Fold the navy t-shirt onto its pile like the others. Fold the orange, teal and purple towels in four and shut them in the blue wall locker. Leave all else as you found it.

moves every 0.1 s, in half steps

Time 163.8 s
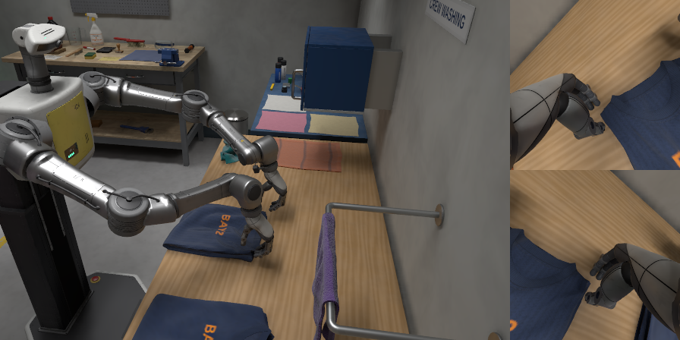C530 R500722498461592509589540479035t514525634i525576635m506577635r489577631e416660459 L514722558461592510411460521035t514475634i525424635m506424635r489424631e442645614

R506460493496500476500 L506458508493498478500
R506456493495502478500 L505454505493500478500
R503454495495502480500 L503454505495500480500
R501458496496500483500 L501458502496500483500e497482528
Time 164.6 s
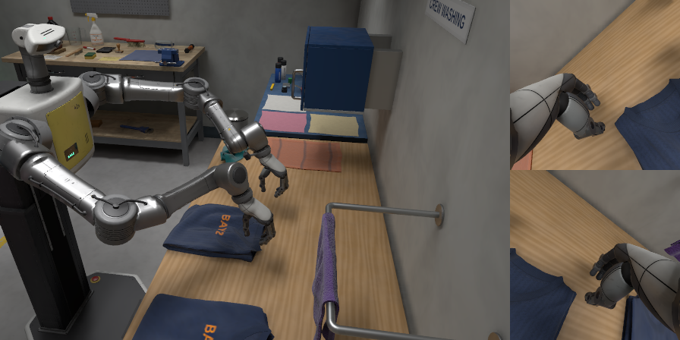C530 R503709496483598504596518477035t514525634i525576635m506577635r489577631e412658450 L518709559483598504404482523035t514475634i525424635m506424635r489424631e442638629

hold
R498498501500500498500
hold
hold
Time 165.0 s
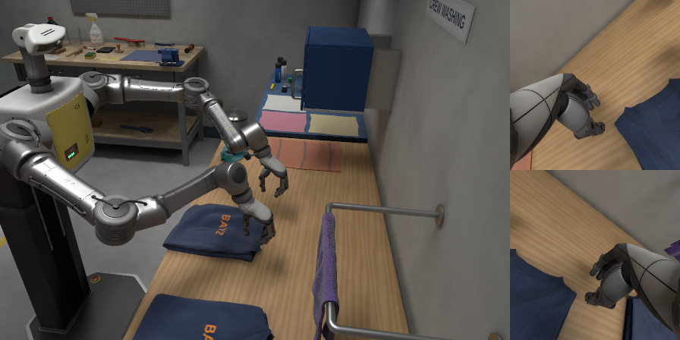C530 R503709496484599504596517477035t514525634i525576635m506577635r489577631e412659449 L517709559483598504404482523035t514475634i525424635m506424635r489424631e442638629

hold
hold
R498500500
R500500500
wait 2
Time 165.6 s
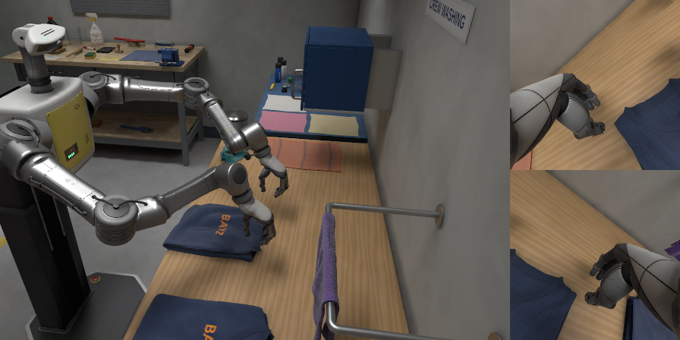C530 R504709496483599504596517477035t514525634i525576635m506577635r489577631e412659450 L517709559483598504404482523035t514475634i525424635m506424635r489424631e442638629

hold
R497496505500498500500t501504500i500497500m500497500r500496500 L490496506499500498500t501496500i500504500m500503500r500503500
R497496512500496500500t501505500i500496500m500495500r500495500 L483494512499502498500t501495500i500505500m500505500r500505500
R496498524500494498500i500496500 L467494523499502498500t501495500i500505500
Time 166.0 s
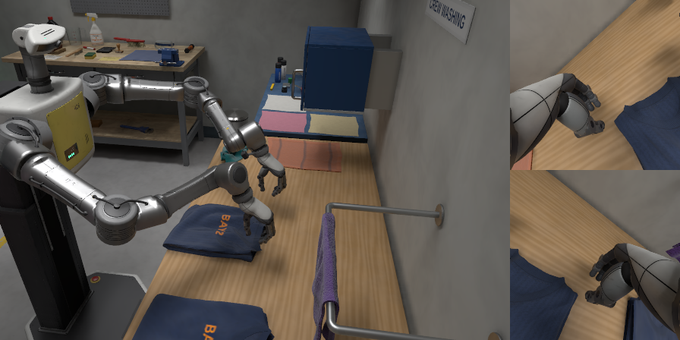C530 R504709498483599504596517479028t515529634i525573635m506573635r489573631e413659450 L515708561484599504404484524027t515471634i525428635m506427635r489427631e441638632

R496498532499492496500t500504499i500499500m501500500 L455492532499504496500t501496500i500505500m500505500r500505500
R494498540500488494500t501509498i500496499m500499500e510500517 L446492536499506496500t501496500i500505500m500505500r500505500
R495496544500486494500t500500499i501500500m501500500 L439490536499506496500
R495496546500486494500t500503500i500498500m500498500 L438494534499506496500t500494499i500504499
